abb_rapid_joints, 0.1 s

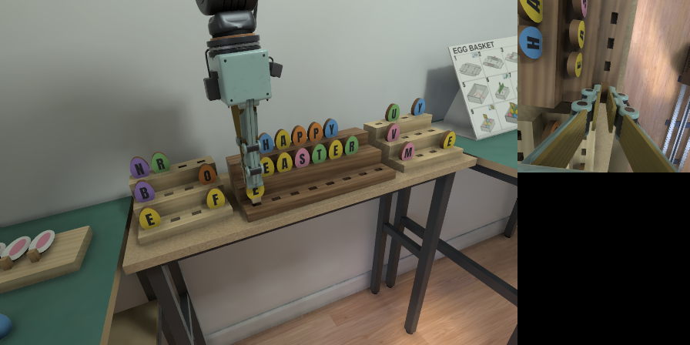R joints -8 47 96 0 37 99, 848 116 895, 0 0 -100, -100 1 0, 10. Torso joints 143. Base. Camera 370 234 1144, 86 -24 -44, -32 -94 -11
MoveAbsJ [-8.1,47.0,95.8,-0.2,37.0,98.6], vmax, fine, tool0;
g_MoveTo 10.4;
Set_torso [142.8];
Set_base [0.0,0.0,0.0];

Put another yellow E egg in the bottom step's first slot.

MoveAbsJ [-8.1,47.3,96.1,-0.2,36.5,98.6], vmax, fine, tool0;
g_MoveTo 0.0;
Set_base [0.0,0.1,0.0];
